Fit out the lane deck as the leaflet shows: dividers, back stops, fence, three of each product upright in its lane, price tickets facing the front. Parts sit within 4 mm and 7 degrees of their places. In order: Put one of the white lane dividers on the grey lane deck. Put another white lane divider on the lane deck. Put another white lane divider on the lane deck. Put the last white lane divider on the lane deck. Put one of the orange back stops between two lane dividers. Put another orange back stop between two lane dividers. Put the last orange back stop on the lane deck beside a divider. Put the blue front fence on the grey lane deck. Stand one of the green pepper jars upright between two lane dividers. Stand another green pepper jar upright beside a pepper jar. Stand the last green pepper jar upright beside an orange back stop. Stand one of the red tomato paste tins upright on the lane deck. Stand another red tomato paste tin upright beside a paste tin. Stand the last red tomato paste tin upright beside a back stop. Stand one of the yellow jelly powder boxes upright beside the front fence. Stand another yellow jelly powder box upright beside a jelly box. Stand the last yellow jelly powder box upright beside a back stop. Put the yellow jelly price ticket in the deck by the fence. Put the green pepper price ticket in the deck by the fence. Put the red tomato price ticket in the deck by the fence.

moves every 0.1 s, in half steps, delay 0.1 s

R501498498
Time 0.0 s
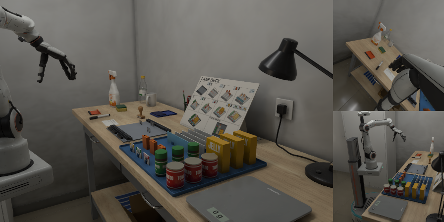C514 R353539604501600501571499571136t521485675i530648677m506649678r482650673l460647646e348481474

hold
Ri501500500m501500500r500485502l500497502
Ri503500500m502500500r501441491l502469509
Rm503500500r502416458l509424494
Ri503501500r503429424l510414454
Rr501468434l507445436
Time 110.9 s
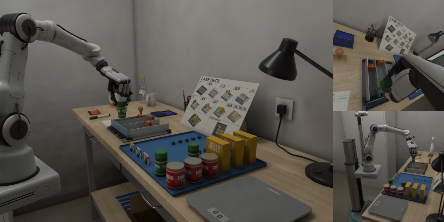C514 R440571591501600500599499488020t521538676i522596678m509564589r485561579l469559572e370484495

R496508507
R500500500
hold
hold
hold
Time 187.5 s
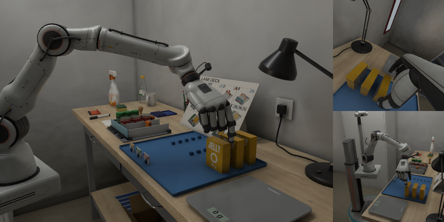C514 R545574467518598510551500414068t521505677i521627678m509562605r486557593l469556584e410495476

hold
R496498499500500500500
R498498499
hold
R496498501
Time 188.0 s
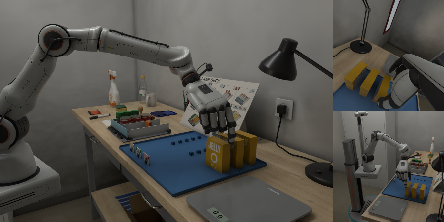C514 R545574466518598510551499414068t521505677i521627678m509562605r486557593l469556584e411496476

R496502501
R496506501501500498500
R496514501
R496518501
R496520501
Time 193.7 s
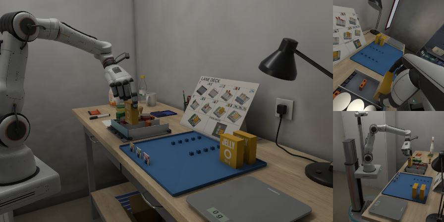C514 R457566560519598510551499414055t521514677i521617678m509564589r485560580l469560572e373483492

Rt502513499r500501499
hold
R500498498
hold
hold
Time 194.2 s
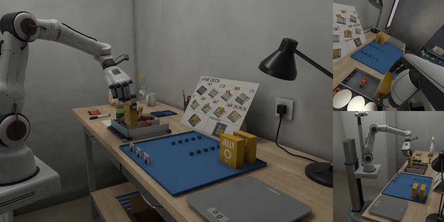C514 R456567561518598511551500414055t522514676i521617678m509564589r486561579l469560572e373483492

R501500498
hold
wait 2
R501500494
R500502492502498500500
R500508492
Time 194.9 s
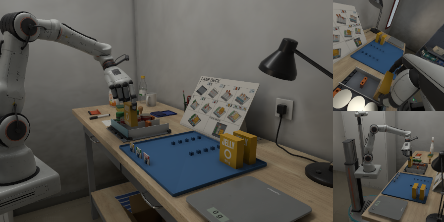C514 R456568560518598511551500414055t522514676i521617678m509564589r486561579l469560572e373483492

R499514494
R500524498
R500530498
R497532497
R497530495
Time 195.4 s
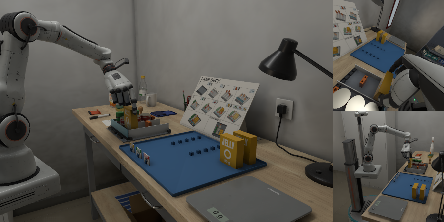C514 R456573560518598512552500414055t522514676i521617678m509564589r486561579l469560572e373483492

R495524495
R495516495
R497510497
R500508498
R500508498
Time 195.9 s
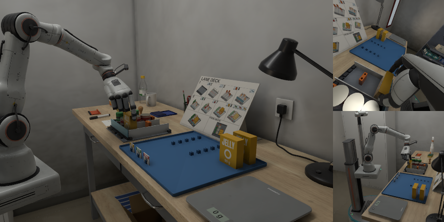C514 R455580559519598512552500414055t522514676i521617678m509564589r486561579l469560572e373484493

R499508496
hold
Rt499513499
hold
hold
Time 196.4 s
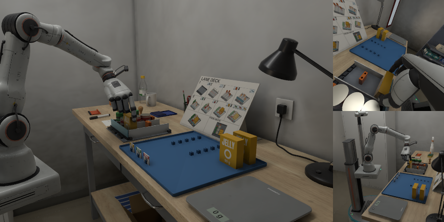C514 R455581559519598512552500414055t523514676i522617678m509564589r486561579l469560572e374484494

Rt500507500i500494500
R500500498t501500500i500501500
Rt501499500
Rt500499500i500501500
R499498496t500498500i500502500
Rt500498500i500502500
R500494498t500492500i500509500m500498506r500498505l501498504
R500490498t499493500i500508500m500497510l500498504
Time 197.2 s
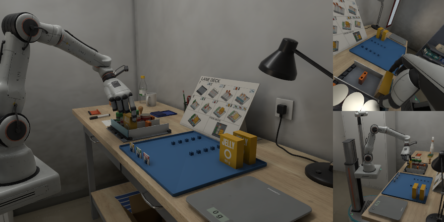C514 R455581559518598512552500414061t522510676i522620678m509564589r486561579l469560572e374484493

R500476498t499496500m500498512r500498510l501497508
R503458497i500501500m500500509r500499507l500499505
R514440489m500501506r500500505l500500504
R527434475t500501500m500501504r500500503l501500502
R550452457r500500503l501500502
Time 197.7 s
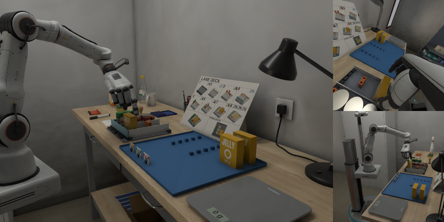C514 R457571558519598512552501414069t521505676i521627678m509562604r486558590l469557581e372483491

R572470442l501500502
R584484431r500499502l500500502
R584488429
R582490429500502498500l501499501
R582492431l501499501
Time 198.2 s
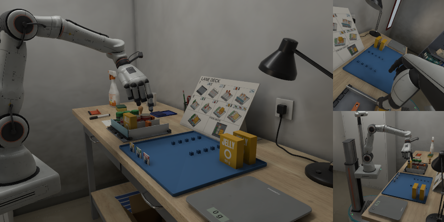C514 R477564541518598512552501415068t522505676i521627678m509562605r486557593l469556584e375482486

R582496431
R582498431
R584498429
R584498429
R580500432
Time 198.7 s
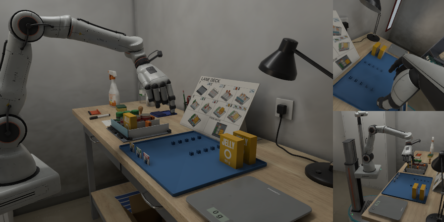C514 R501563522517598512551501414068t522505676i521627678m509562605r486557594l470556584e382484485

R582500431
R583500433
R581502434
R582504431
R582504431
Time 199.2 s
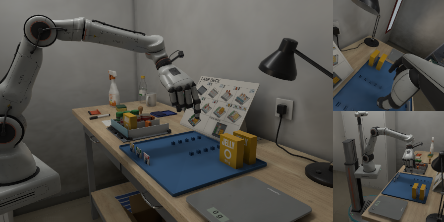C514 R524563503517598511551501414068t522505676i521627678m509562605r486557594l470555584e394488484

R583506433
R582510431
R581514434499502496500
R581518434
R571522442
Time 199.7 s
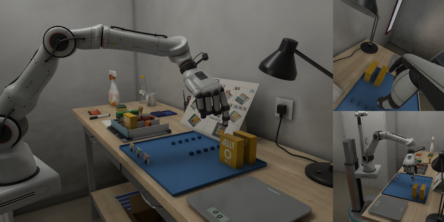C514 R547566485518598511551500414068t522505676i521627678m509562605r486557594l470555584e411497482

R557528454
R538530468
R523530482
R509518494
hold
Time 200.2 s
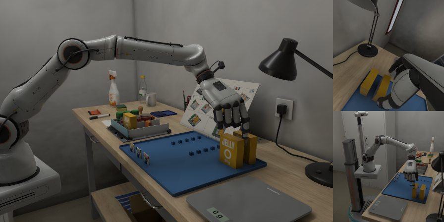C514 R559574475518598511551500414068t522505676i521627678m509562605r486557594l470555584e423506479

hold
hold
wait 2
R496498501
R495496503
hold
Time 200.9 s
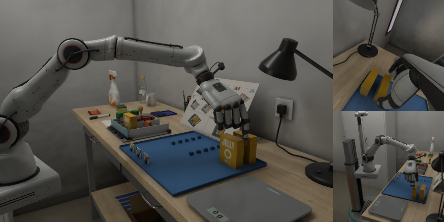C514 R559574475519598511550500414068t522505676i521627678m509562605r486557594l470555584e423506480

hold
hold
R497506497
R499512494500502500500
R499516494
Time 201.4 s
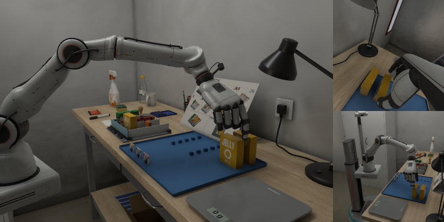C514 R558575475519598510550500414068t522505676i521627678m509562605r486557594l470555584e423506480

R498518499
R496520499500500500500
R496518501
R498516500
R498510500
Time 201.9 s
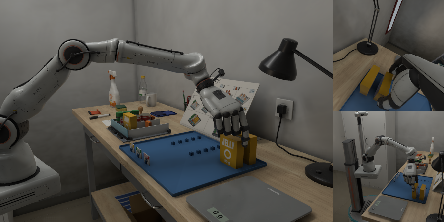C514 R559581475519598510550500413068t522505676i521627678m509562605r486557594l470555584e424507480

hold
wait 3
Rt500504500i500498500
Rt500506500i500495500
Rt500506500
Rt500506500i500495500
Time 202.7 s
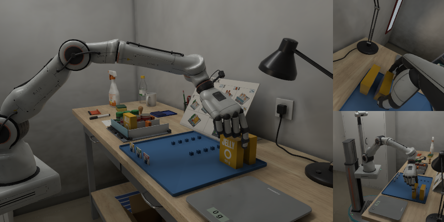C514 R559582475519598510550500413064t522508676i521625678m509562605r486557594l470555584e424507480

Rt500505500i500495500
Rt499500500i500495500
Ri500495500
R498498499t500504500i500497500
Rt501511500i500494500m500500497r500501497l500500498
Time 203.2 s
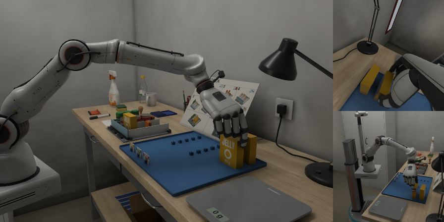C514 R559582474519598510550500413058t521511676i521618678m509562605r486557594l470555584e424507480

Rt501516500i501490500m500499495r500500496l501500496
R496496501i501489500r500500496l501501496
R496478501t501514499i501487499m500500495r500500496l501501496
R496456501t500513499m500500496r500500496l501501496
R490430509m500500496r500501496
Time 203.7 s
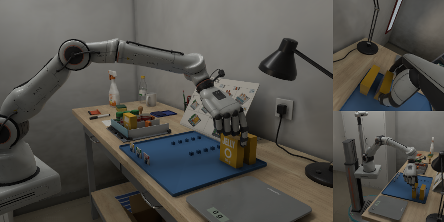C514 R559579475519598510550500413053t522516677i522619678m509562599r486557588l470556579e424507480

R477418518m500500496r500501496l500501497
R461416536t501513499m500500496r500501496l500501497
R444426550m500500496r500501496l500501497
R432442561m500500496r499501497l500501497
R427456567
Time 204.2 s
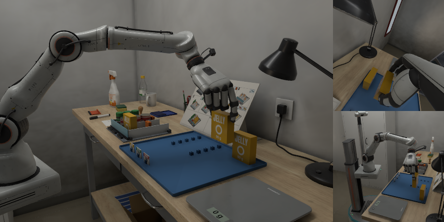C514 R549559484519598510550499413053t521515677i522618678m509562592r486558582l470558574e416500481

R424468571m500502498r499502498l500501498
R421476574
R419482573
R417486573
R421490572
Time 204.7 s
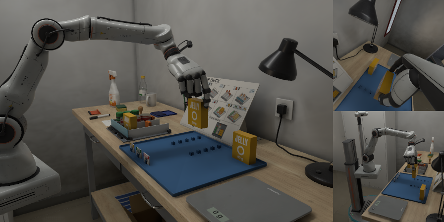C514 R529552503520597510550499413054t522515677i522618678m509564590r486560580l469559572e400490485

R419494575
R417498575
R419500573
R419500575
R419500575
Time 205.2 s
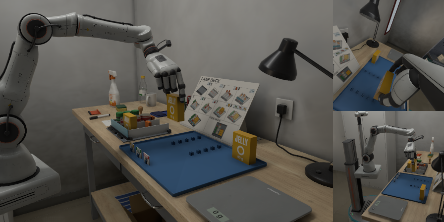C514 R507551524520597510550499413054t522515677i522618678m509564590r486560580l469559572e388486487

R421500572501498504500
R421502572
R421502574
R421502572
R421504572
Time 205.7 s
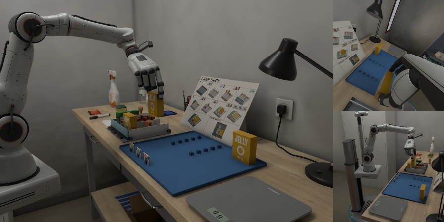C514 R485552545519598511550499413054t522515677i522618678m509564590r486560580l469559572e380484490

R419506573
R423510572
R427520567
R454544542
R482566512
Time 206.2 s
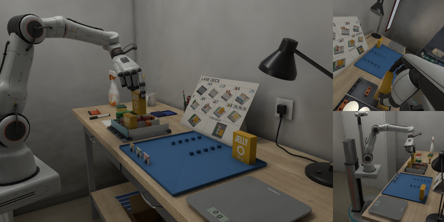C514 R465555564519598511550500413054t522515677i522618678m509564590r486560580l469559572e377485496

R498564499
R501544496502500501500
R499522496
hold
hold
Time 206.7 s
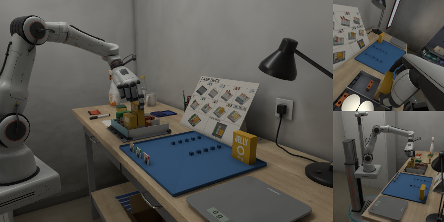C514 R464568565518598511550501414054t522515677i522618678m509564590r486560580l469559572e378486498

hold
hold
R501498496
R503498495
R501498496
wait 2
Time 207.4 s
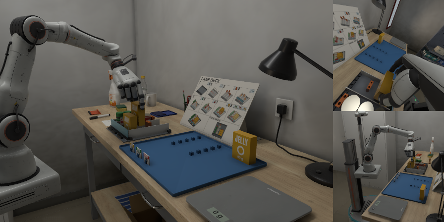C514 R465568564518598511550501414054t522515677i522618678m509564590r486560580l469559572e378486498

R498500499
R498504499
R498510499
R497514497
R499522496
R499528496
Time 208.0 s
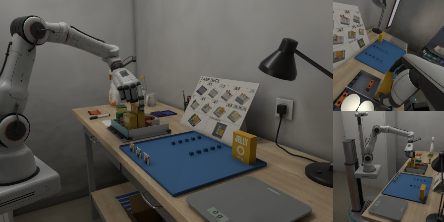C514 R464570565518598511550501414054t522515677i522618678m509564590r486560580l469559572e378486498

R497530495
R492528494
R492522494
R495516495
R497510497
